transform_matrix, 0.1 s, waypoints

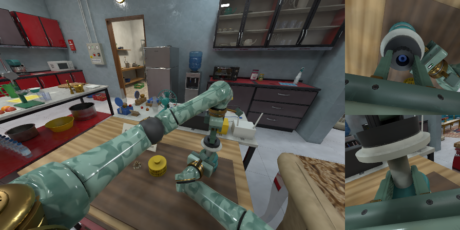R 623 136 95, 99 -12 -6, -12 -99 0, 33. L 617 137 190, 0 -2 -100, -96 -28 0, 38. Base. Head 35 28. Camera 170 51 529, 73 50 -47, 57 -82 0
right matrix: 0.055 -0.116 0.992 0.623 -0.008 -0.993 -0.115 0.136 0.998 -0.002 -0.056 0.095; gripper: 0.033
left matrix: 0.284 -0.959 0.002 0.617 -0.959 -0.284 -0.016 0.137 0.016 0.003 -1.000 0.190; gripper: 0.038
base: 0.000 0.000 0.000
head: 0.602 0.489

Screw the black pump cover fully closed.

right matrix: 0.059 -0.105 0.993 0.623 -0.007 -0.994 -0.105 0.135 0.998 -0.001 -0.059 0.090; gripper: 0.023
left matrix: 0.229 -0.973 -0.004 0.619 -0.973 -0.229 -0.011 0.139 0.010 0.006 -1.000 0.190; gripper: 0.000
base: 0.000 -0.001 0.000
head: 0.601 0.491
